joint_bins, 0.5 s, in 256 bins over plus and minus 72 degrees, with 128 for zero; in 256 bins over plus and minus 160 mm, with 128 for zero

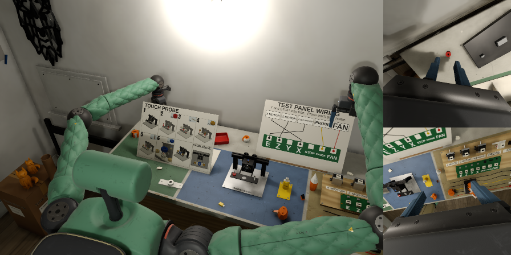R joints 149 73 -122 84 -77 116 -164, 638 -716 364, 0 0 -100, -12 -99 0, 110. L joints 100 29 -101 61 100 -89 -13, 1009 241 61, -1 0 -100, -69 -72 0, 34. Torso joints 509. Base. Camera -412 -417 1078, 76 25 -60, 27 -96 -5

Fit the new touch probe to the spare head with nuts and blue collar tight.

128 128 128 128 128 128 128 255 127 129 128 129 127 130 127 79 129 128 128 128
